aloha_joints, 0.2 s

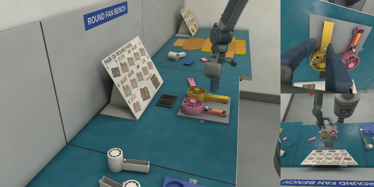R joints 35 49 106 13 30 -47, 458 -269 68, -1 14 -99, -1 99 14, 34. Torso joints 256. Base. Camera 260 798 594, 43 -77 -46, -88 -47 -3
[0.616, 0.852, 1.859, 0.223, 0.530, -0.828, 0.38, 0.256, 0.000, 0.000, 0.000]

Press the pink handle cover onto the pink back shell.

[0.627, 0.864, 1.787, 0.218, 0.569, -0.672, 0.42, 0.256, 0.000, 0.000, 0.000]
